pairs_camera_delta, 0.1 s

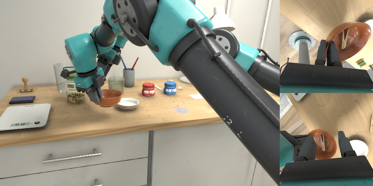R -155 -80 881, -46 88 13, 10 -10 99, 53. L -157 17 802, 16 82 55, 52 -54 66, 7. Camera 383, 2 -95 -32

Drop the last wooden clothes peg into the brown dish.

R: position x=+2 y=+6 z=+44 rotation rx=+7.0 ry=+1.6 rz=+3.7 | L: position x=+0 y=+0 z=+0 rotation rx=+0.1 ry=+0.0 rz=-0.1 grip=-7
